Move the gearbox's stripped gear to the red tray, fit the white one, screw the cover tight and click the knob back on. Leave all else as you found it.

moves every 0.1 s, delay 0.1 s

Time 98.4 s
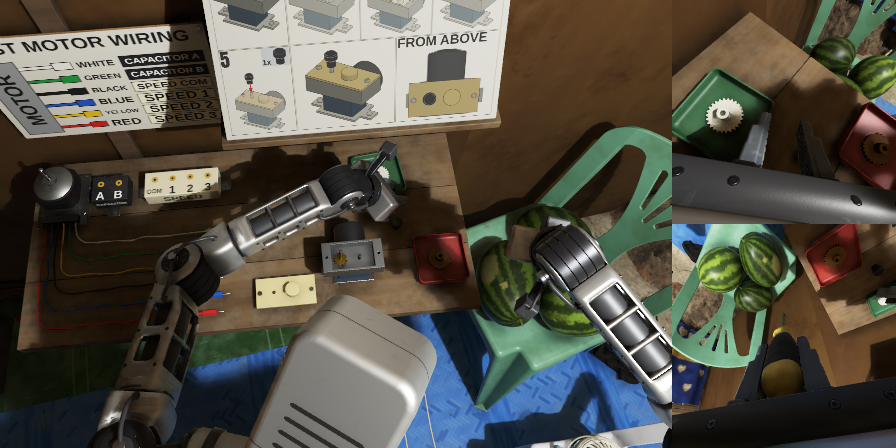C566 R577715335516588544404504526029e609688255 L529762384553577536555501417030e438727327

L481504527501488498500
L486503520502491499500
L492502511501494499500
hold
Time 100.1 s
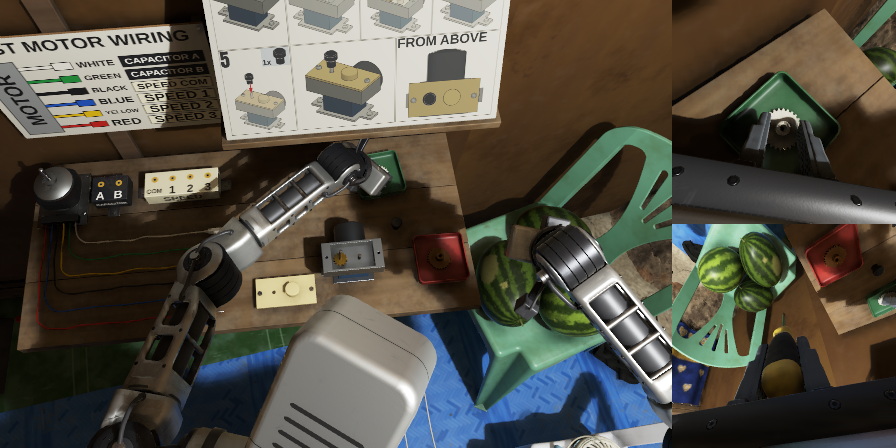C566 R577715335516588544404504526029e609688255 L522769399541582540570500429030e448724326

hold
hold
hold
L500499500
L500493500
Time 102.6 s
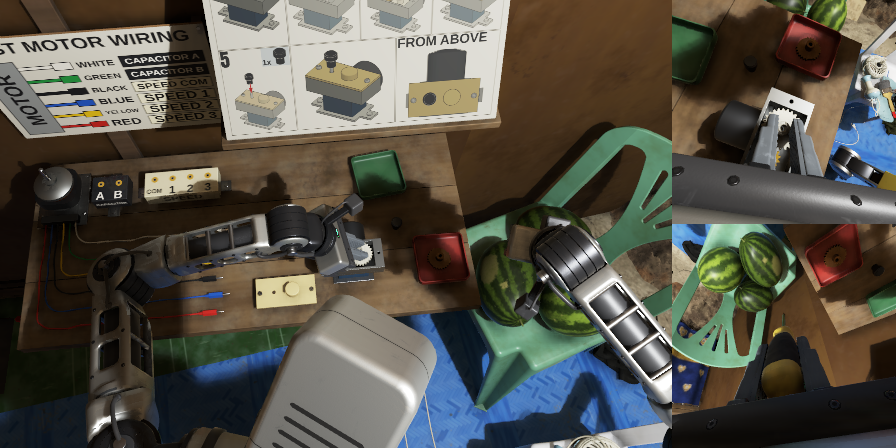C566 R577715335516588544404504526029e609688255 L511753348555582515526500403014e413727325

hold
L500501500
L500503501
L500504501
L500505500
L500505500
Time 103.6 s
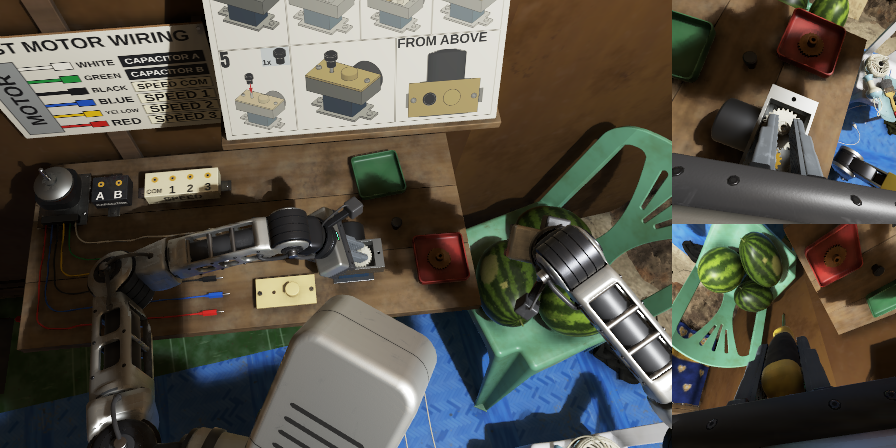C566 R577715335516588544404504526029e609688255 L511756348555582515526500403014e412728325

L500504500
L500504500
L500504500
hold
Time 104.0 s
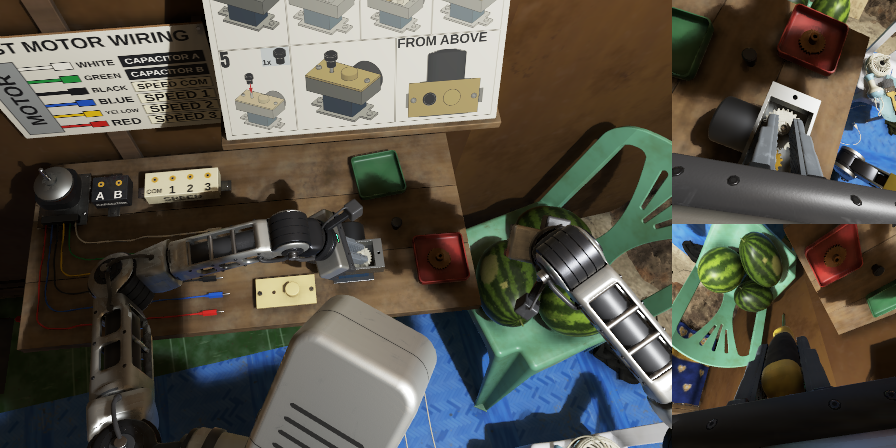C566 R577715335516588544404504526029e609688255 L511758348555582515526500403014e412729324

L500501500
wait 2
L500501500500500500510
L500501500500500500508
hold
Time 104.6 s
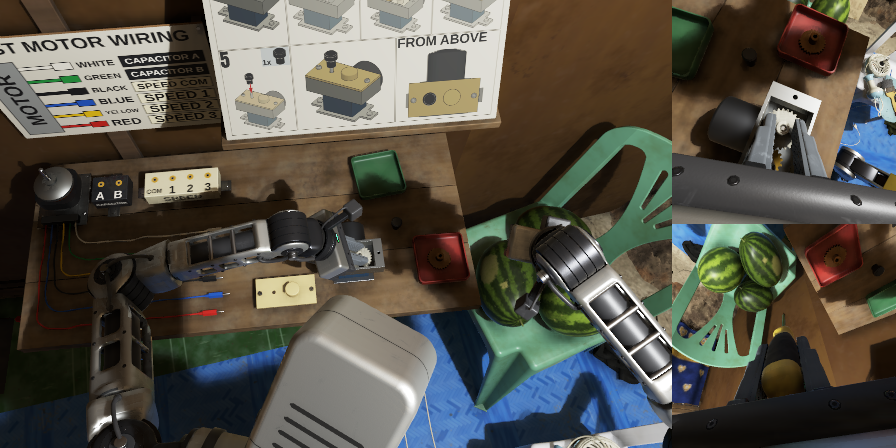C566 R577715335516588544404504526029e609688255 L511758348555582515526500403024e412729324

hold
L500495500
L500488500
L496477499
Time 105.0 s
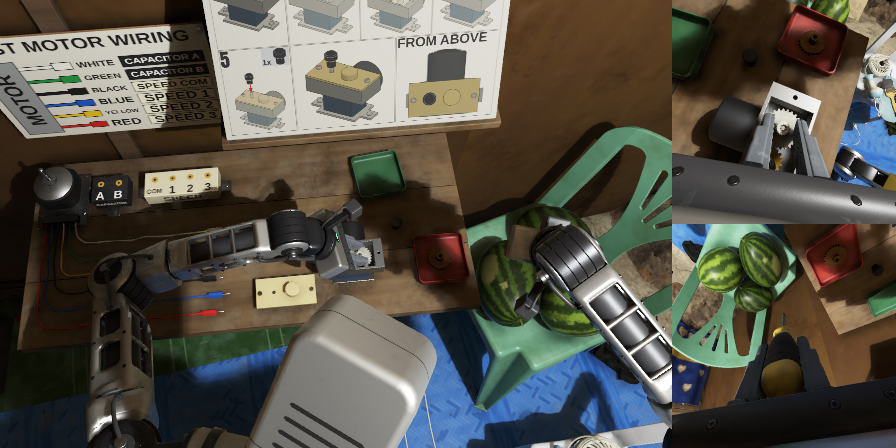C566 R577715335516588544404504526029e609688255 L511757348555582515526500403022e412729324

L490464497
L477462492
L463472486
L453487482500499500500
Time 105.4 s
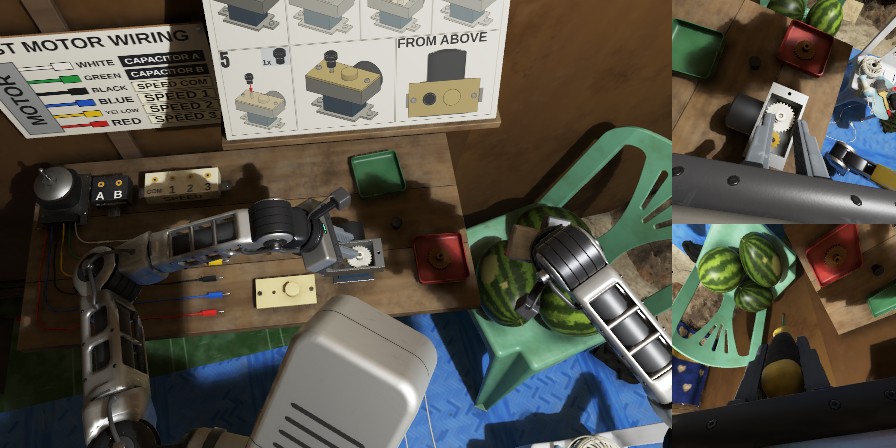C566 R577715335515588544404504526029e609688255 L504743345556582515526500403022e409723325

L448499479500498500500
L448507478
L450513478499499500500
L462522483
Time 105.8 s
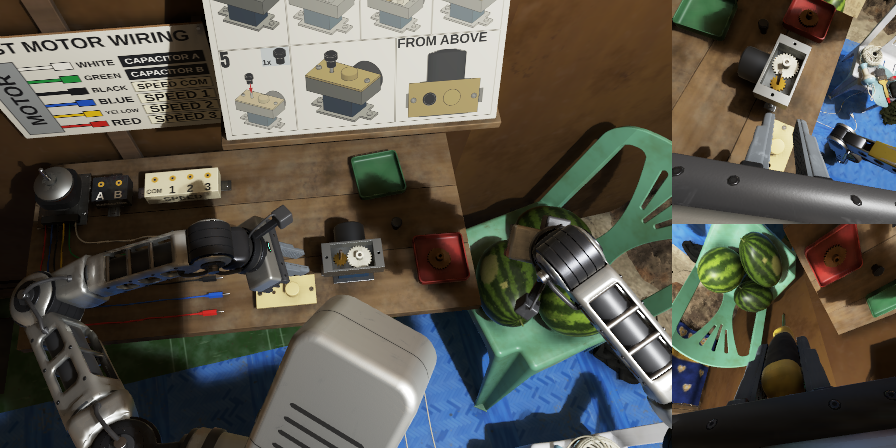C566 R577715335515588544404504526029e609688255 L482743337555582517528501404022e388722314

L481533492499499501500
L495536498
L501531499500500500500
L501521499
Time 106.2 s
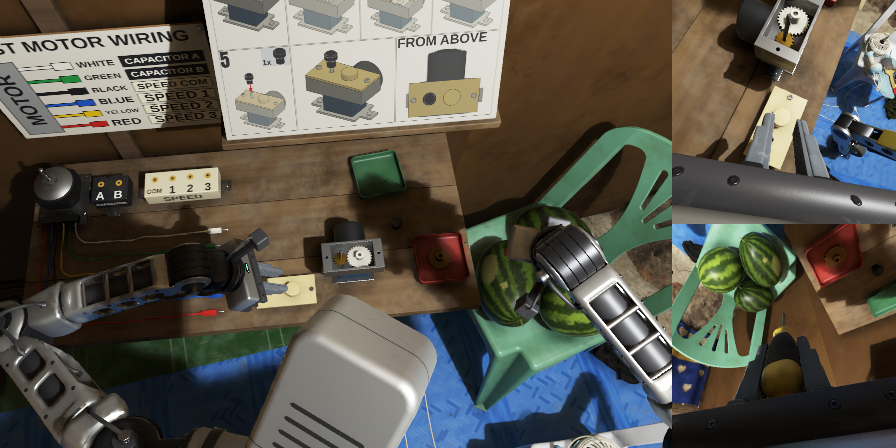C566 R577715335516588544404504526029e609688255 L474756333555582517529500404022e377724303

hold
L500502500
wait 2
L502503501500500500524
L503506502
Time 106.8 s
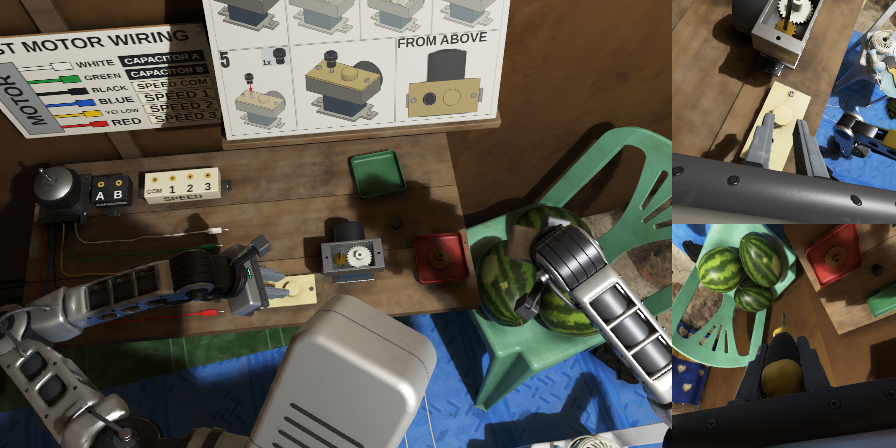C566 R577715335516588544404504526029e609688255 L475760333555582517529500404022e376725302

L504508502
L505509502
L506510502
L506510502
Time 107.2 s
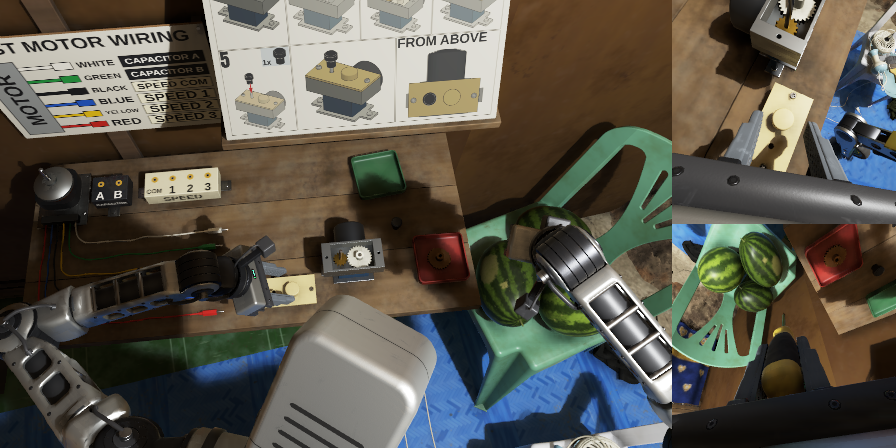C566 R577715335516588544404504526029e609688255 L476763334555582517529500404046e378727303

L505510501e505501504
L505510501e505501504
L504508502e504504502
L503506501
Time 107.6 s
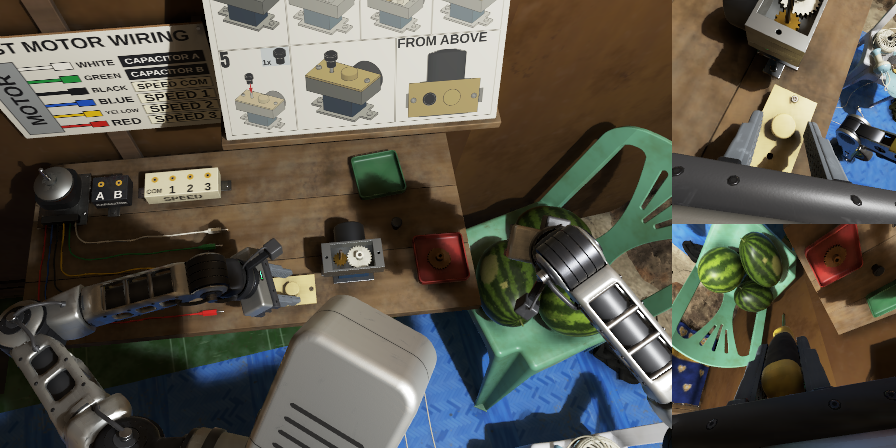C566 R577715335516588544404504526029e609688255 L479767335555582517529500404046e380729305

hold
L501501500
hold
hold
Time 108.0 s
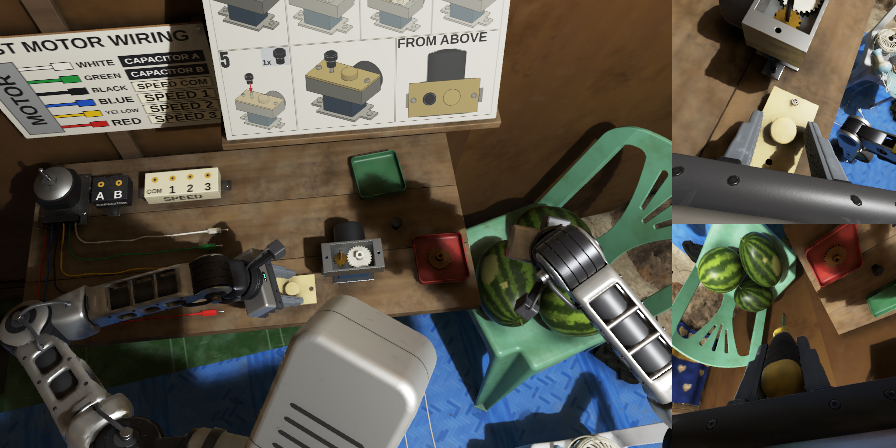C566 R577715335516588544404504526029e609688255 L480769335555582517529500404046e381730305

L499500500500500500460
L499500500500500500460
L500500500500500500460
L500500500500500500490
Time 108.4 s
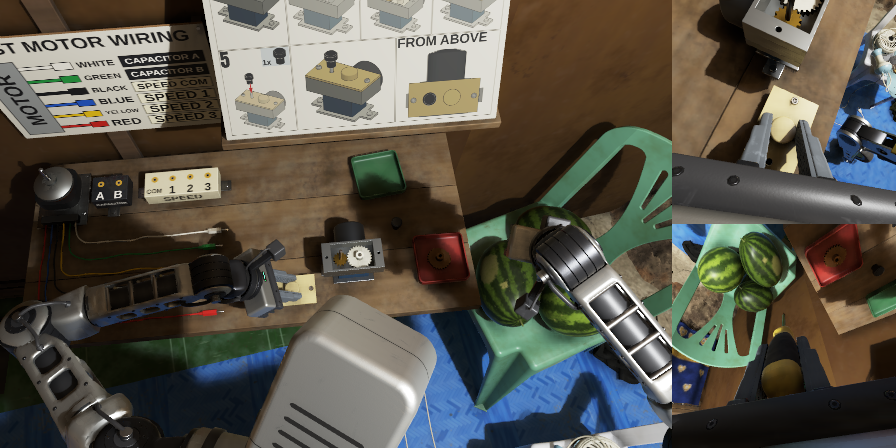C566 R577715335516588544404504526029e609688255 L480769335555582517529500404026e380730305

L500498500500500500490
L500491500500500500490
L500481500
L500467501
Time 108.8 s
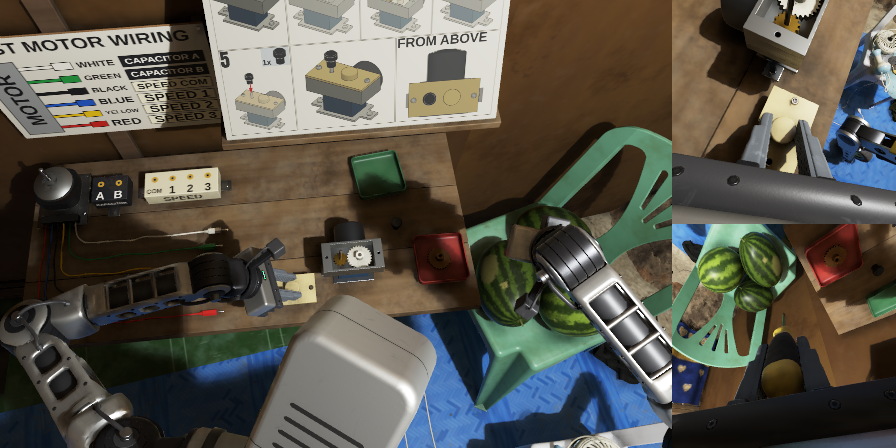C566 R577715335516588544404504526029e609688255 L480766335555582517529500404026e381730305

L501457502
L507454503
L515458504
L528472510
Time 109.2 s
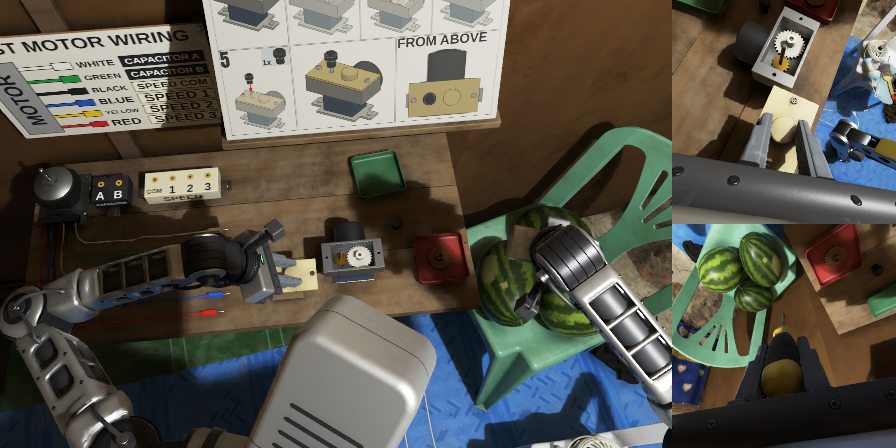C566 R577715335516588544404504526029e609688255 L482748336555582517529500404026e383724310

L540487516
L545495519
L545497519500500500500
L542500517
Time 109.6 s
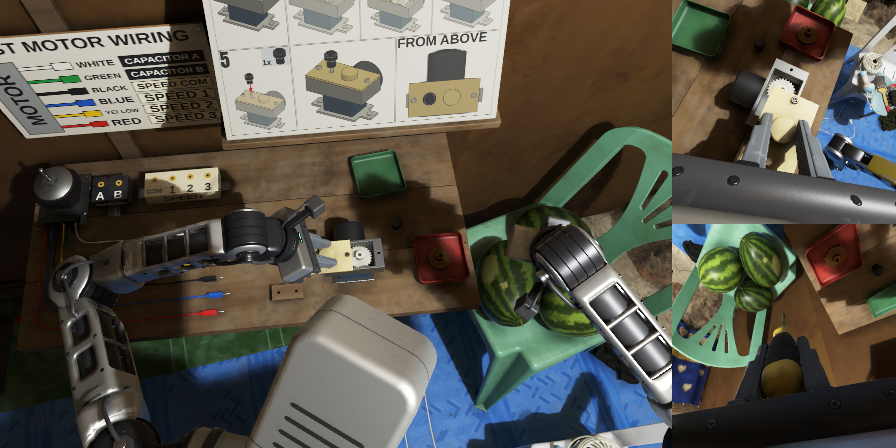C566 R577715335516588544404504526029e609688255 L499742343555582516529500404026e400723321

L537503515
L523508509
L508512504
L500509501
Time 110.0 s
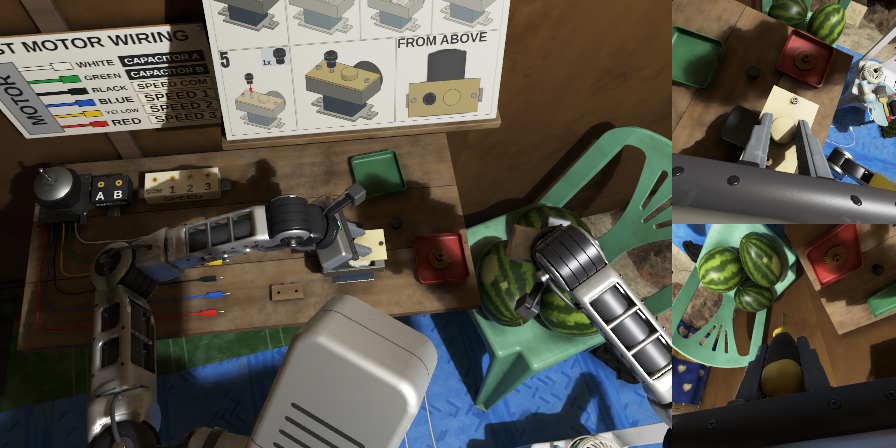C566 R577715335516588544404504526029e609688255 L512745347554582516529500404026e415723327

hold
hold
hold
L499501500
L499502500
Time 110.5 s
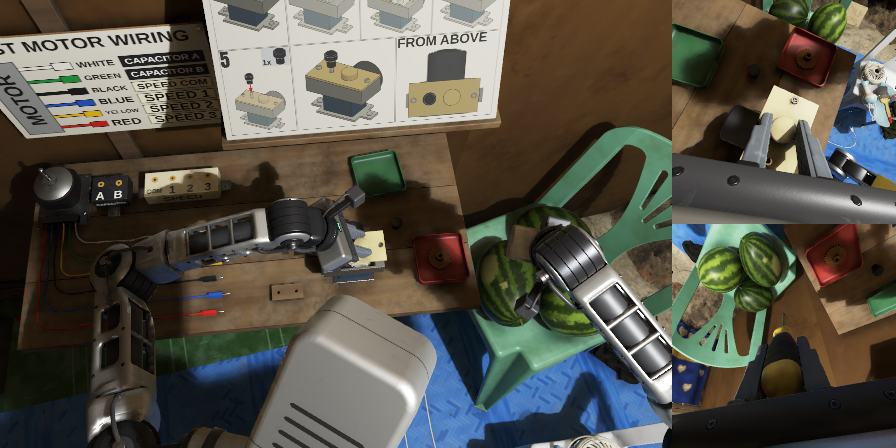C566 R577715335516588544404504526029e609688255 L512746348555582517529500404026e415725326

L500504500
L500505500
L500505500
L500505500
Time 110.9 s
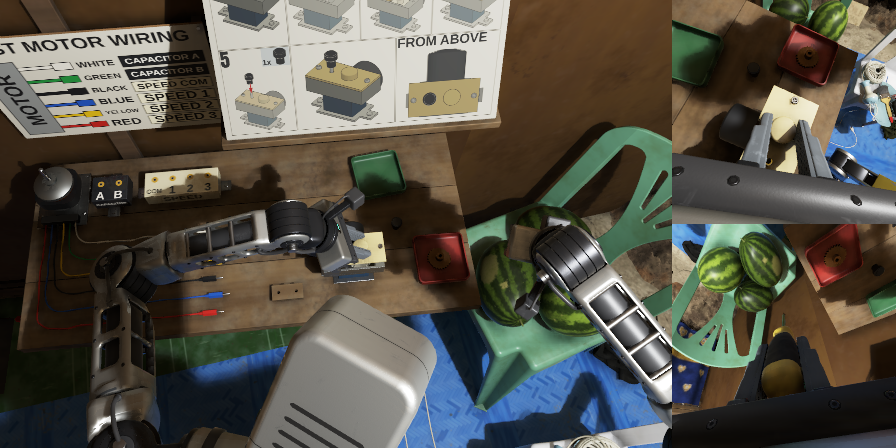C566 R577715335516588544404504526029e609688255 L511748348555582517529500404026e414725326

L500505500
L500505500
L500505500
L500505500
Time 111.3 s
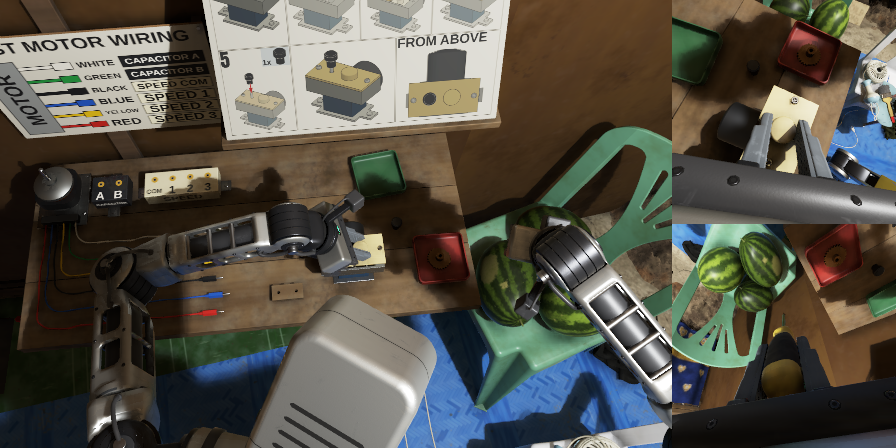C566 R577715335516588544404504526029e609688255 L512750348555582517529500404026e414726326

L500505500
L500505500
L500505500
L500505500
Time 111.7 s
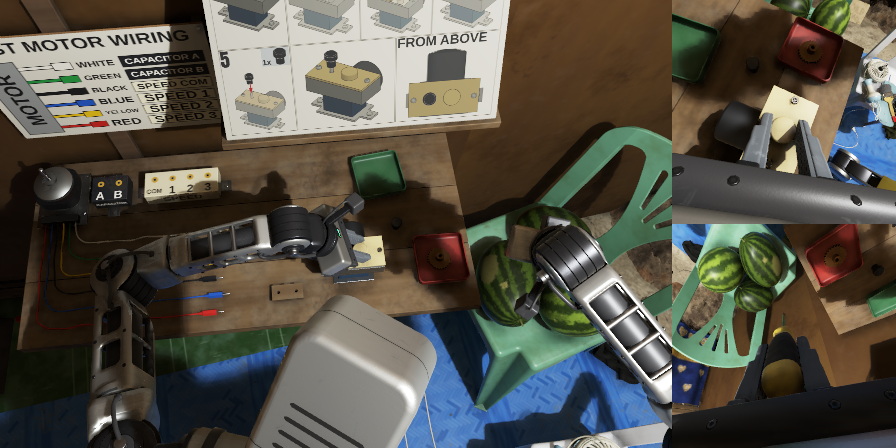C566 R577715335516588544404504526029e609688255 L512752348555582517529500404026e414728325

L500505500
L500505500
L500503500
hold
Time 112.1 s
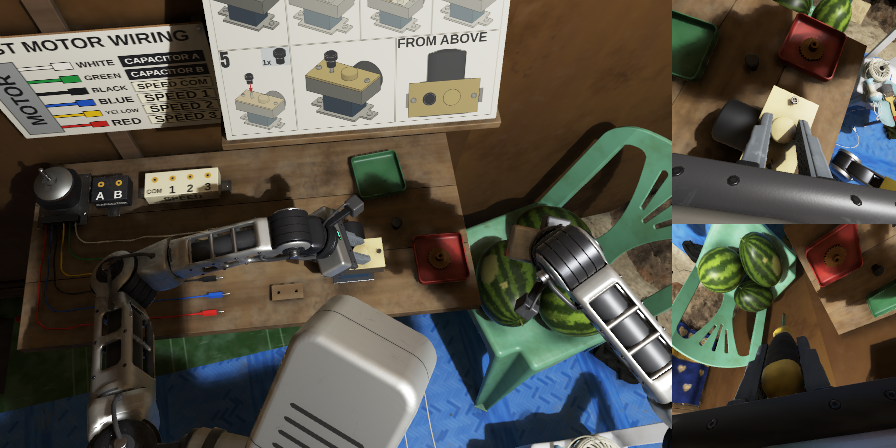C566 R577715335516588544404504526029e609688255 L512755348555582517529500404026e413729325

L500499500
hold
hold
L500500500
hold
L500500500500500500514
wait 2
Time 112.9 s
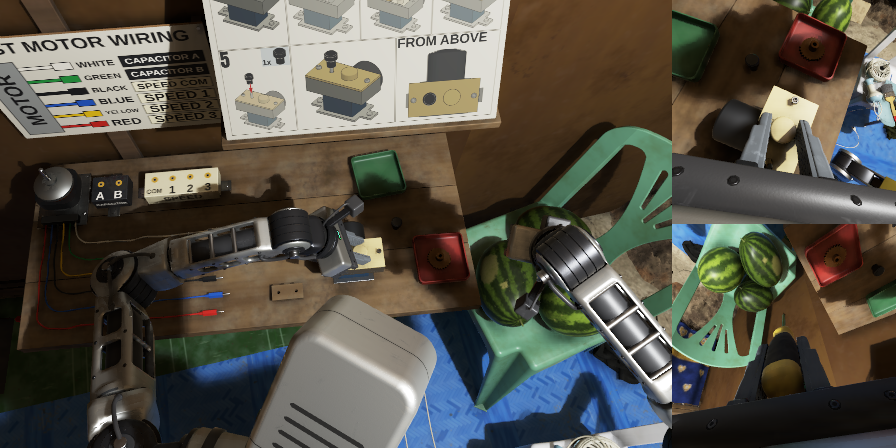C566 R577715335516588544404504526029e609688255 L512754348555582517529500404040e413729325

hold
R493499502498503501500 L499496500
R480498505496507503500 L497488499
R467497508494510505500 L493480498
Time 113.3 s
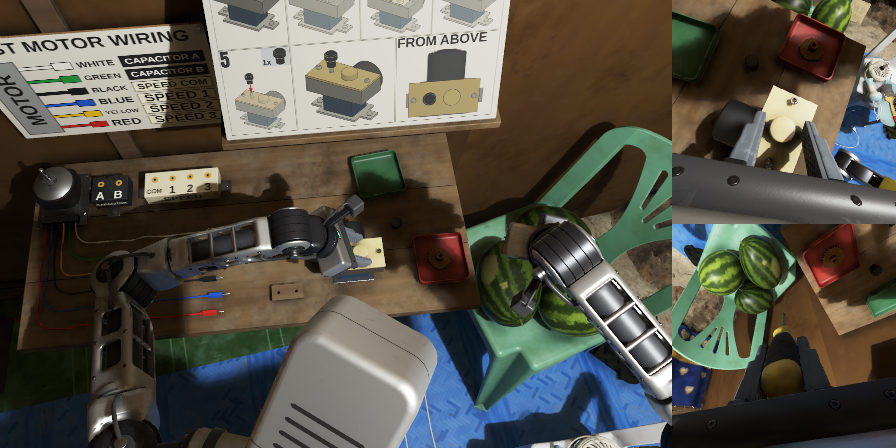C566 R575715336516589542404503529029e608688256 L511753348555582517529500404040e413728325

R458496509492512506500 L489473497
R454496510491514507500e470481538 L482474496500502499500
R453496510491514507500 L471481496500506497500e469492491
R453496510491514507500 L463493497501510495500
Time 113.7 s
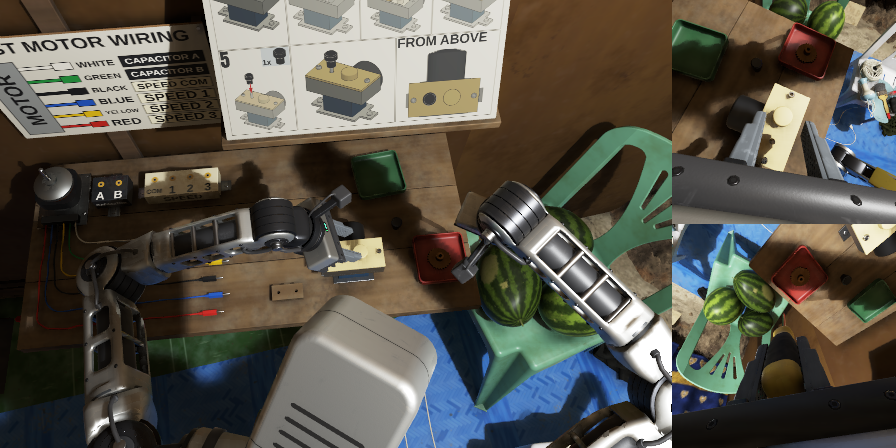C566 R557714340514595527412499547029e598681272 L505743346556581515527500404040e410724325

R453496510491514508500 L461506499501513493500
R453497510491514508500 L461514501501515491500
R453498510491514507500 L461516502501516491500
R453502510491514507500 L464515502501515492500
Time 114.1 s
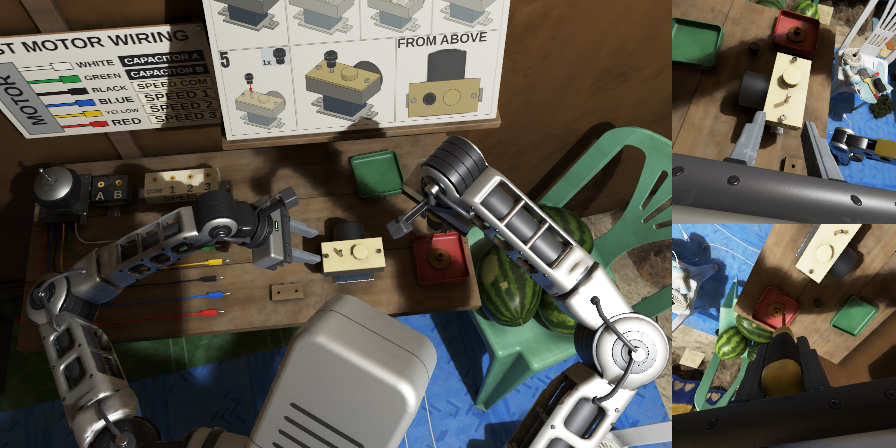C566 R536712344507599511424498565029e583676286 L488745346567574504507499400040e391726315

R455508510492514507500 L471512501501512493500
R466511508494510505500 L481508501500508496500
R484511504497505503500 L491503500500504499500
R497508501500501501500
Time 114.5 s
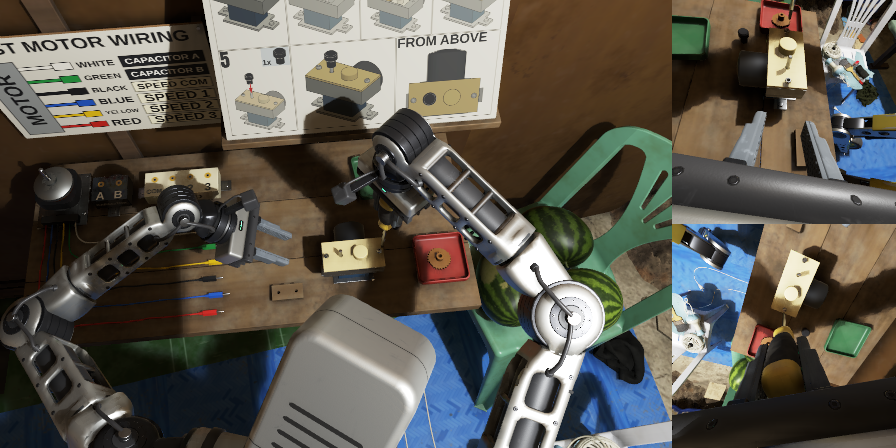C566 R519715348499600499437500577029e567678296 L477750347573568494492500400040e382728307

L501500500500500500500
hold
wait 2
R500501500
R500504500
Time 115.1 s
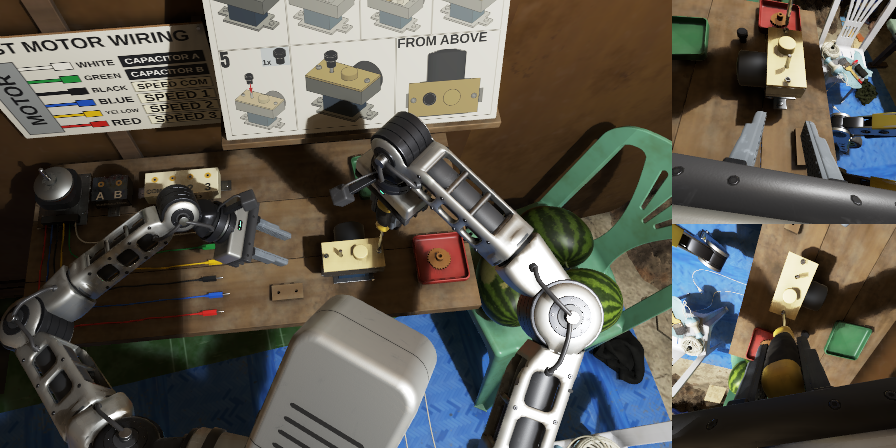C566 R519717348499600500437499578029e567679297 L477750347573568494491500400040e381729307

R500507500
R500508500500504500500
R500505500500522500500
R500504500500542500500
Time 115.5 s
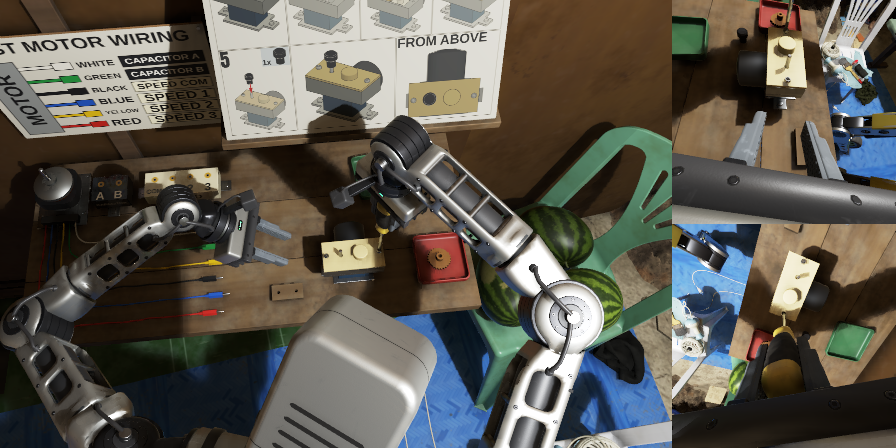C566 R519719348499600500439500579029e568680297 L477750347573568494491500400040e382728307

R501503500500551500500e501493496
R500503500500553500500
R500503500500554500500
R500503500500553500500
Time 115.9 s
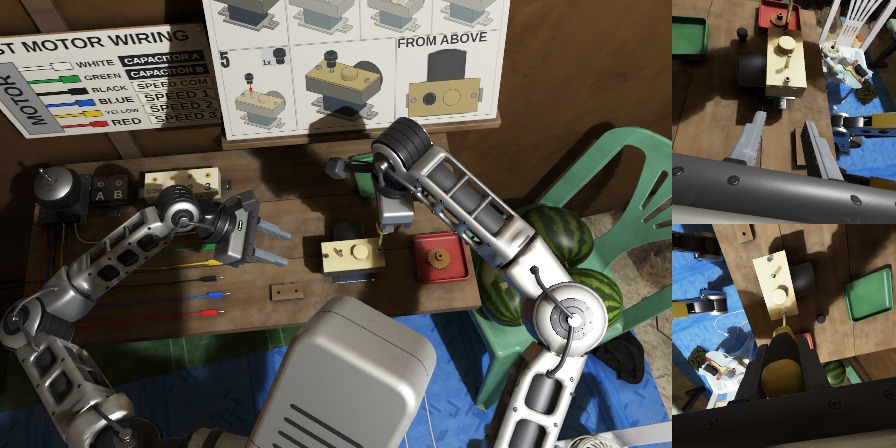C566 R519719348499600500504500600029e568677296 L477750347573568494491500400040e382729307

R500503500500553500500
R500503500500553500500
R500503500500553500500e497490497
R500503500500554500500
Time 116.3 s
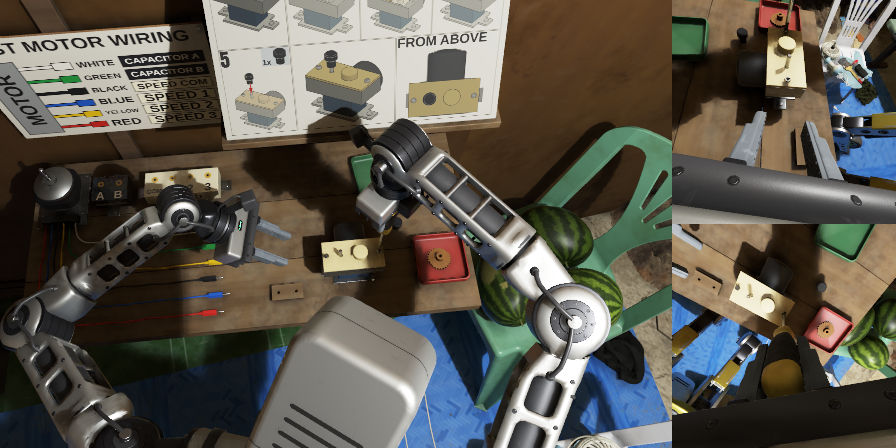C566 R519719348499600501574500567029e568675294 L477750347573568494491500400040e382729307

R499503500500554500500
R499503500500553500500
R499503500499553500500
R500503500499553500500 L500500500
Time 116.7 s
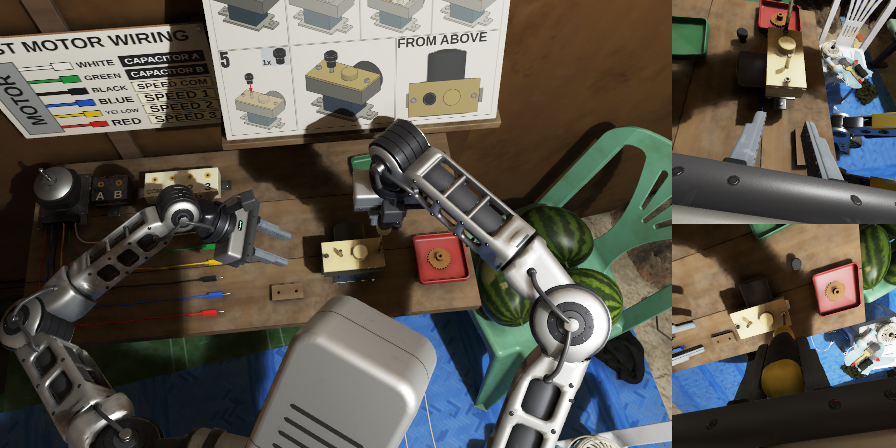C566 R519719348500600502600500493029e566671293 L477750347573568494491500400040e382729307

R499503500499553500500
R499503500500554500500e493490496
R499503500500553500500
R500503500499549500500
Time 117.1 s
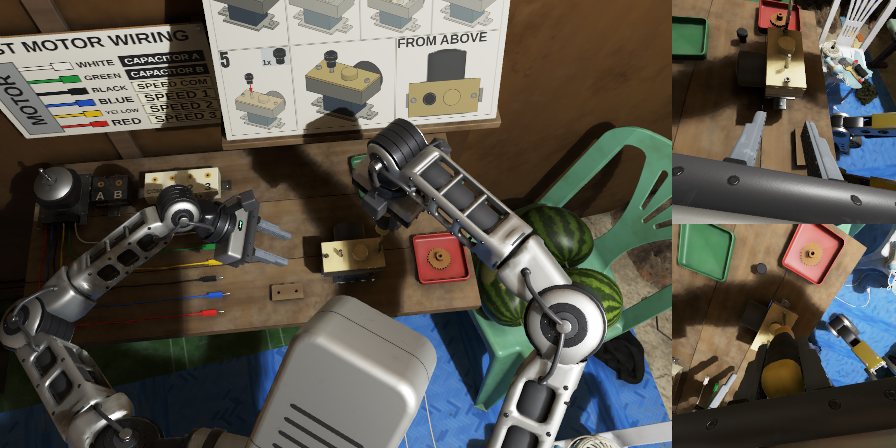C566 R519719348501600501565500424029e564667292 L477750347573568494491500400040e382729307

R500503501499531500500
R500503500500512500500
hold
hold
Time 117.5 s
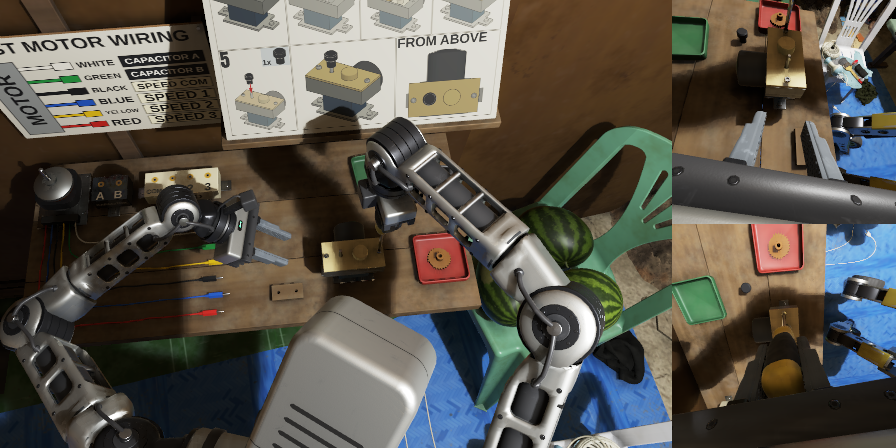C566 R519719348501600500523500403029e562665291 L477750347573568494491500400040e381729307

R500499500
R499495500500496500500
R500494500500475500500
R500497500500453500500
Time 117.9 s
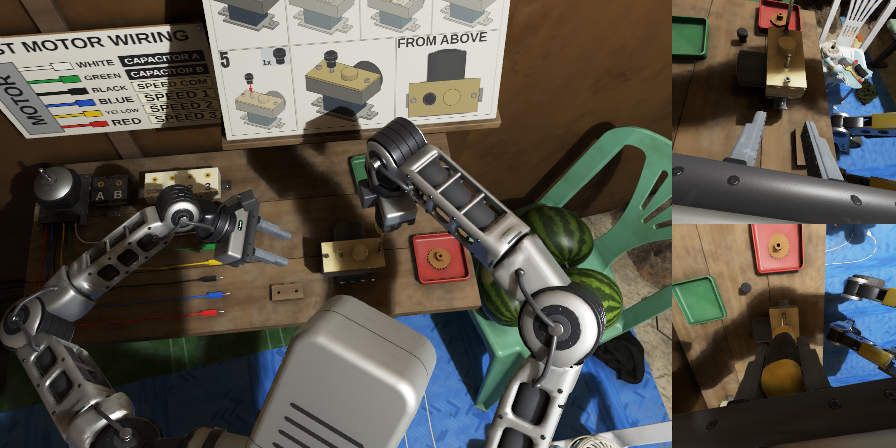C566 R519719348501600500524500403029e562665291 L477750347573568494491500400040e381729307

R501500500500443500500
R501500500501441500500
R501500500501441500500e507507502
R500500500500441500500
